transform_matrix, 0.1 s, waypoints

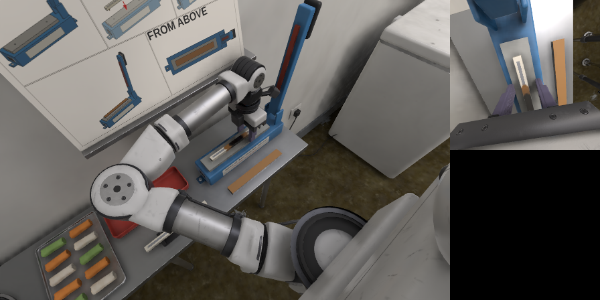R 600 -157 81, -1 0 -100, -100 0 1, 42. Base. Camera 293 134 646, 45 -30 -84, -63 -78 -6
matrix: 0.003 -1.000 -0.008 0.600 -1.000 -0.003 0.005 -0.157 -0.005 0.008 -1.000 0.081; gripper: 0.042
base: 0.000 0.000 0.000

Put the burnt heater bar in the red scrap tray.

matrix: -0.007 -1.000 -0.005 0.600 -1.000 0.007 0.005 -0.157 -0.005 0.005 -1.000 0.082; gripper: 0.002
